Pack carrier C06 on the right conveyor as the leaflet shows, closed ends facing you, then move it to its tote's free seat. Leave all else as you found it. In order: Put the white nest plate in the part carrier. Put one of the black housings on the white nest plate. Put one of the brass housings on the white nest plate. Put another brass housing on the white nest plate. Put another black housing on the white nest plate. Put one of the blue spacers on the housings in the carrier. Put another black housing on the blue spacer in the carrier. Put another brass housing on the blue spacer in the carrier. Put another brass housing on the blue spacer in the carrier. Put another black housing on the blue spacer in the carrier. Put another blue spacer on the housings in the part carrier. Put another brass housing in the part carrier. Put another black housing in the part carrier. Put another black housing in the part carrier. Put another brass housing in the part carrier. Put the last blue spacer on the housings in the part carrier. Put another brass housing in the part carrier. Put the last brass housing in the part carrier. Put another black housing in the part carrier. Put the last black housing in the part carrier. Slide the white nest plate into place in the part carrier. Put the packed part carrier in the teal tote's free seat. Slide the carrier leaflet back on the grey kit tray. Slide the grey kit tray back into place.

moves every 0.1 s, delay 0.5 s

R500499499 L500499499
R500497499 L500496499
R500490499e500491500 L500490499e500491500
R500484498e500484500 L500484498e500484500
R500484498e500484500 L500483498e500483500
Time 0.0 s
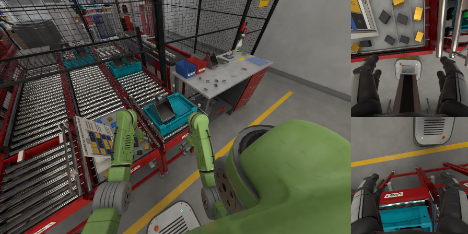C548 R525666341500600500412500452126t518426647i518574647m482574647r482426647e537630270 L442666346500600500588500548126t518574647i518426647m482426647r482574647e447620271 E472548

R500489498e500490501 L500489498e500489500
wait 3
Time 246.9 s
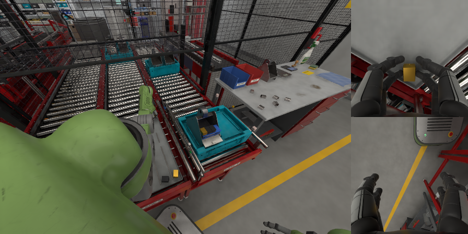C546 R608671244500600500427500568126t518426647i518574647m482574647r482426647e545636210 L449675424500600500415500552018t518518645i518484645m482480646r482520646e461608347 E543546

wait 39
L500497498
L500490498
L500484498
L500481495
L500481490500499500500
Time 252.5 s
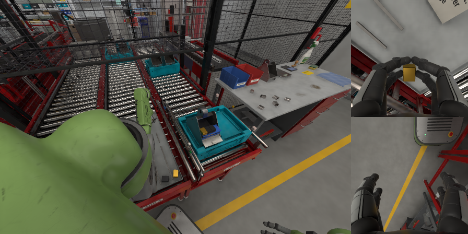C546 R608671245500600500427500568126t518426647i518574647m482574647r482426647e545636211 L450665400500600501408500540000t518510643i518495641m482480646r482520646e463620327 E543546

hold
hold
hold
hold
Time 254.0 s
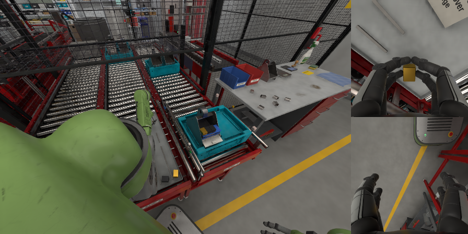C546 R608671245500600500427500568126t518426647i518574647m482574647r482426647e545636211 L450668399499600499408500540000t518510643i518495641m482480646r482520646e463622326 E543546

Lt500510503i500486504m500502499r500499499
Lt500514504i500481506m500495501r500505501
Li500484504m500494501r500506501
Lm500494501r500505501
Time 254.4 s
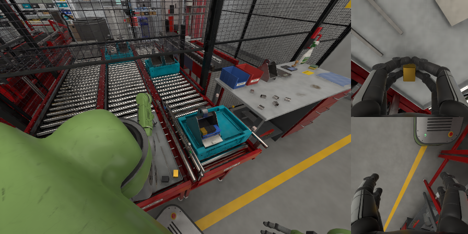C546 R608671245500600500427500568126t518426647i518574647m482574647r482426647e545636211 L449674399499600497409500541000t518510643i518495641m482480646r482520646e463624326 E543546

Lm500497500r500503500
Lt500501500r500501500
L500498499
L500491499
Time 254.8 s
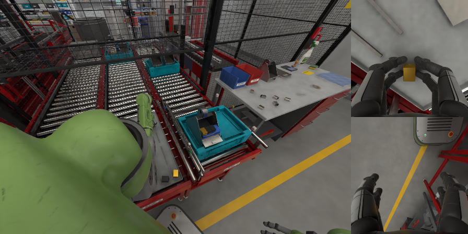C546 R608671245500600500427500568126t518426647i518574647m482574647r482426647e545636211 L449675399499600497409500541019t518519645i518484645m482479646r482521646e463624326 E543546

L500483499
L501481499500503500500
L502483499500508500500
L503485499500516500500
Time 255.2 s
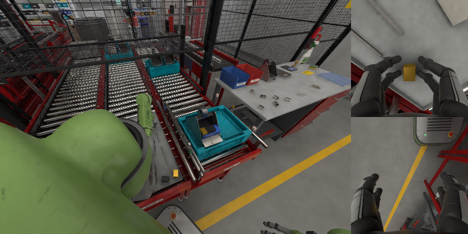C546 R608671245500600500427500568126t518426647i518574647m482574647r482426647e545636211 L450675399499600497409500541034t518525647i518475647m482474647r482526647e463624326 E543546

L504487500500523500500t500503500i500497500m500498500r500502500
L505489500500528500500t500506500i500493500m500494500r500506500
L504491500501530500500t500506500i500494500
L503493500501531499500
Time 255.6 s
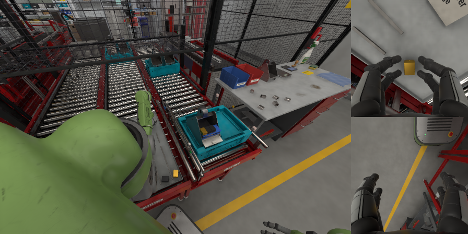C546 R608671245500600500427500568126t518426647i518574647m482574647r482426647e545636211 L450668399498600497410500544035t518525647i518475647m482474647r482526647e463622326 E543546

L503494499500531499500
L503495499500531500500
L503496500500531500500
L504497500500530499500
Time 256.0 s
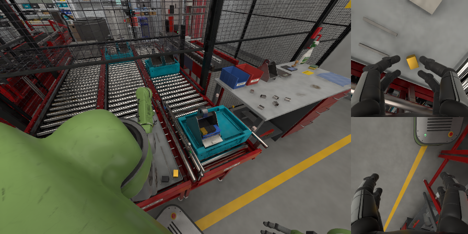C546 R608671245500600500427500568126t518426647i518574647m482574647r482426647e545636211 L451664400498600498428500569040t518528647i518472647m482472647r482528647e464618327 E543546

L504498500500530499500
L504500501501528499500
L504501501501525499500
L503502500500521500500
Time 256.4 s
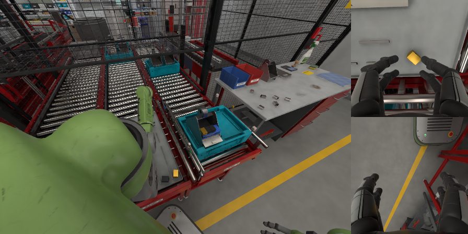C546 R608671245500600500427500568126t518426647i518574647m482574647r482426647e545636211 L453661400498600500474500596047t518532647i518469647m482468647r482532647e465616326 E543546

L502503500500517500500
L501505500500510499500
L500507499500505500500
L500505499
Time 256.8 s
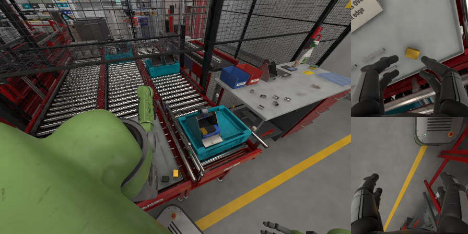C546 R608671245500600500427500568126t518426647i518574647m482574647r482426647e545636211 L455661401500600500518500598047t518532647i518468647m482468647r482532647e465614326 E543546

hold
hold
hold
hold
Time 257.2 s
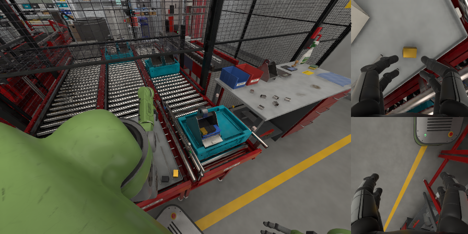C546 R608671245500600500427500568126t518426647i518574647m482574647r482426647e545636211 L455664402500600500539500592047t518532647i518468647m482468647r482532647e465613326 E543546

L500507498
L499515498500499499500
L499519498
L500518499
L500514499
L500508499t500497500i500503500m500503500r500497500
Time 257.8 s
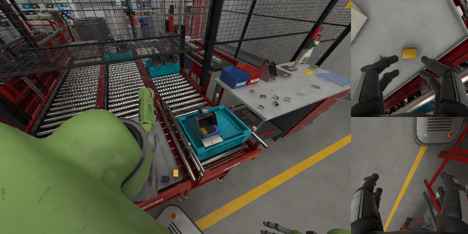C546 R608671245500600500427500568126t518426647i518574647m482574647r482426647e545636211 L455665402500600500539500592047t518532647i518468647m482468647r482532647e465614326 E543546

L500504498t500492500i500509500m500509500r500491500
Lt500498499i500503499m500503499r500497499
Lt500495499i500508498m500508498r500492498
Lt500496500i500501500m500503500r500496500
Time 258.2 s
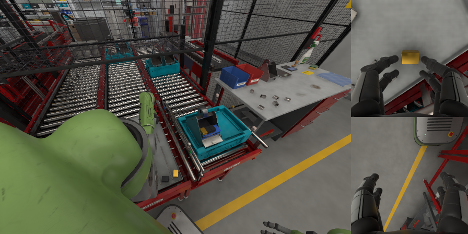C546 R608671245500600500427500568126t518426647i518574647m482574647r482426647e545636211 L455674401501600500539500592047t518532647i518468647m482468647r482532647e465618325 E543546

Lt500496501i500499501m500504501
Lt500503501m500503501r500497501
Lt500499499i500506499m500503499r500497499
L500497499t500494498i500510498m500507498r500493498
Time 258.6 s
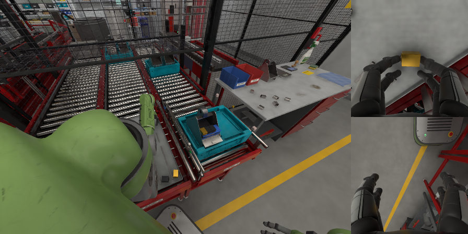C546 R608671245500600500427500568126t518426647i518574647m482574647r482426647e545636211 L455675401501600500539500592038t518527646i518473646m482474646r482526646e465619325 E543546

L500486499
L501473499
L507463499501498500500t500496499
L514456500502496499500i500508498
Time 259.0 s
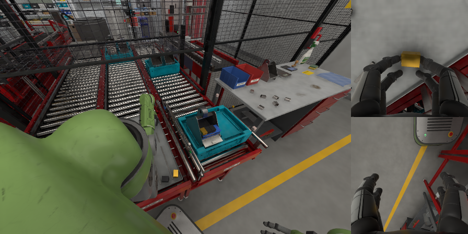C546 R608671245500600500427500568126t518426647i518574647m482574647r482426647e545636211 L455675401501600500539500592037t518526647i518473647m482478647r482522647e465619325 E543546

L522451501503494498500
L529449502503492497500
L534449503504491496500
L536450503505490497500
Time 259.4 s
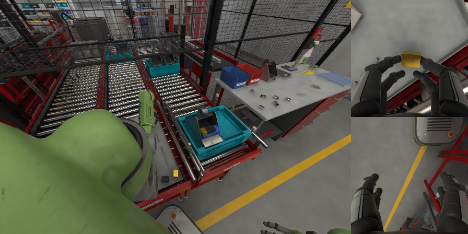C546 R608671245500600500427500568126t518426647i518574647m482574647r482426647e545636211 L455670401501600500539499592031t518523646i518476647m482483645r482516645e465616325 E543546

L539453501505490497500
L542456500504491497500
L544459499504491498500
L547462497503492498500
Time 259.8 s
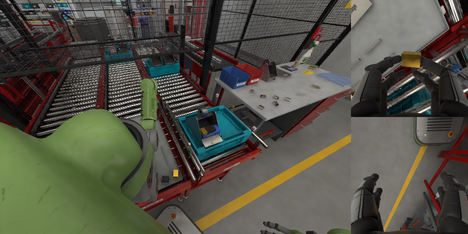C546 R608671245500600500427500568126t518426647i518574647m482574647r482426647e545636211 L466646403503600506528493596031t518523646i518476647m482484645r482516645e468609326 E543546

L551467495502493498500
L553470494502493499500
L555474493502493499500
L556477492502494499500
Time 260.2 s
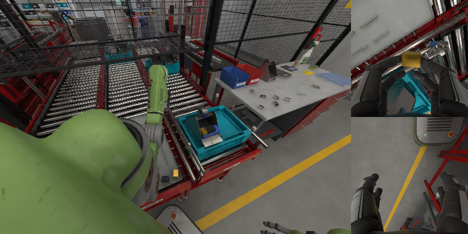C546 R608671245500600500427500568126t518426647i518574647m482574647r482426647e545636211 L482629404506599514515486598031t518523646i518476647m482484645r482516645e474601326 E543546

L556481490501494499500
L556483488500494499500
L556487486499494500500
L556490482499494500500
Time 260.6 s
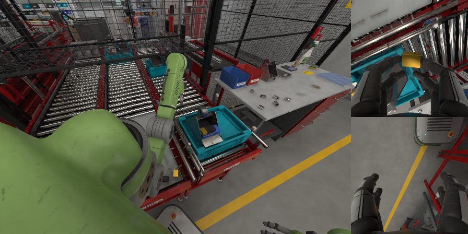C546 R608671245500600500427500568126t518426647i518574647m482574647r482426647e544636211 L507612402505598519502481598031t518523646i518476647m482484645r482516645e484593327 E543546

L554495477498493500500
L550501471497491499500
L540511464495490499500
L528521459493490500500
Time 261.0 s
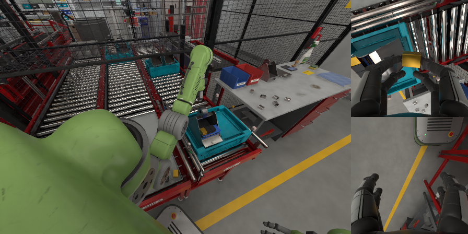C546 R608671245500600500427500568126t518426647i518574647m482574647r482426647e544636211 L529605399504598520494480598031t518523646i518476647m482484645r482516645e497586328 E543546

L517527459493491500500e502506481
L509529462493492499500
L505526468493493499500
Re501501501 L503522476494495499500e497512490
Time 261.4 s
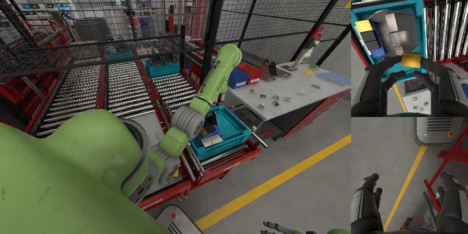C546 R607671244500600500427500568126t518426647i518574647m482574647r482426647e544636211 L555604387501599516480485597031t518523646i518476647m482484645r482516645e510579326 E543546

L502518485496497500500e498510494
L500513493e499508497
L499506497e499503499
L499501499e499499500
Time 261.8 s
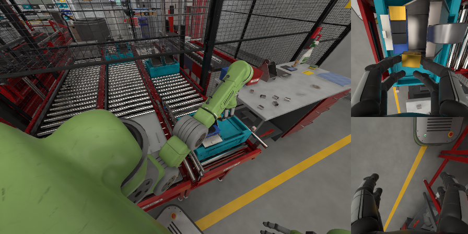C545 R607671245500600500427500568126t518426647i518574647m482574647r482426647e544636211 L563617370500600506467494594031t518523646i518476647m482484645r482516645e512583318 E543546

Le500499500
hold
hold
hold
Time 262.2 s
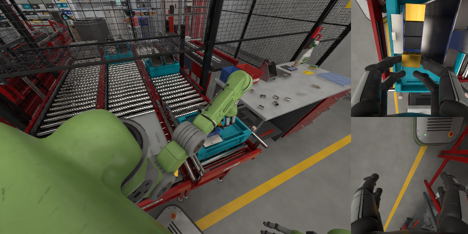C546 R607671245500600500427500568126t518426647i518574647m482574647r482426647e544636211 L564624364499600501463499593031t518523646i518476647m482484645r482516645e511588314 E543546

hold
L498499500
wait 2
L499500500
hold
L499499500500499499500
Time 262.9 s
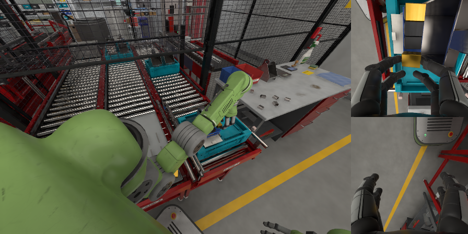C546 R607671245500600500427500568126t518426647i518574647m482574647r482426647e544636211 L564624364499600501463499593031t518523646i518476647m482484645r482516645e511588314 E543546

L500501500
L501505501500499500500
L501506501
L500507500
L499508499
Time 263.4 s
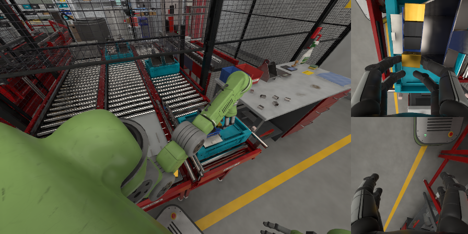C546 R607671245500600500427500568126t518426647i518574647m482574647r482426647e544636211 L564624365499600501463499593031t518523646i518476647m482484645r482516645e511588314 E543546

Re501501500 L498508499e498505498
L498508499e498503498
Re501501501 L499507499e499502499
L500505499
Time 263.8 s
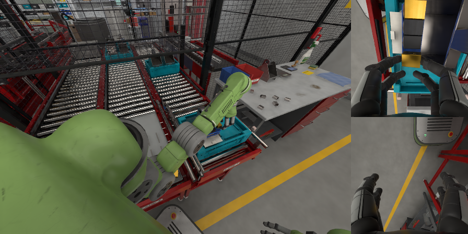C546 R607671245500600500427500568126t518426647i518574647m482574647r482426647e544636211 L564626365500600501462499593031t518523646i518476647m482484645r482516645e511589315 E543546

L500502499t500498500i500506498
L499501500t500499500i500502499
Lt500501500i500499500m500499500r500501500
Lt500501500i500498500m500498500r500502500
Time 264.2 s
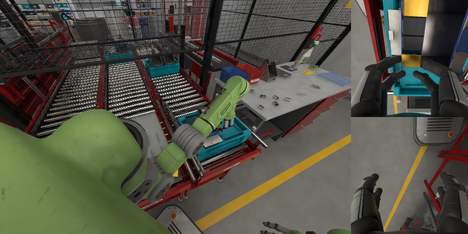C546 R607671245500600500427500568126t518426647i518574647m482574647r482426647e544636211 L564629365500600501462499593031t518523646i518476647m482484645r482516645e510592314 E543546

L499499499t500502500i500498500m500497500r500503500
Lt500502500i500498500m500497500r500503500
Lt500506500i500495500m500492501r500508501
Lt500508500i500494500m500488501r500512501
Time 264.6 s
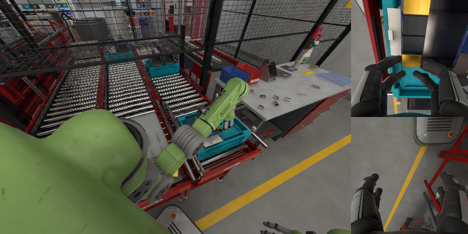C546 R607671245500600500427500568126t518426647i518574647m482574647r482426647e544636211 L564632365500600501462499593032t518524646i518476646m482484645r482516645e510592314 E543546

Lm500489501r500511501
Lm500492501r500508501
L499498500t500499500
L499491499
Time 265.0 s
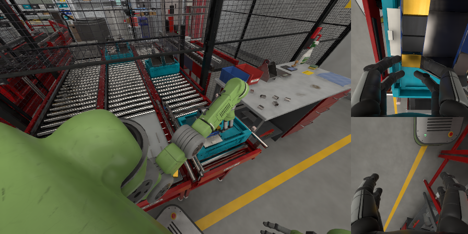C546 R607671245500600500427500568126t518426647i518574647m482574647r482426647e544636211 L564632365500600501462499593036t518526646i518474646m482482645r482518645e510592314 E543546

L498483499t500499500
L496479498m500499500r500501500
L494479497
L492482494
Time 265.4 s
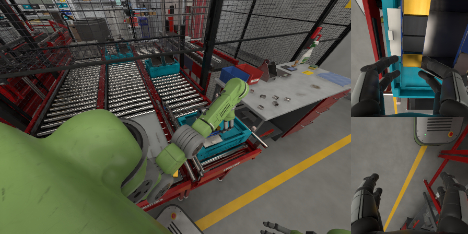C546 R607671245500600500427500568126t518426647i518574647m482574647r482426647e544636211 L564632365500600501462499593049t518533646i518469647m482471646r482529646e510592314 E543546

L490485493
L491491494e496499497
L494496496
L497499498
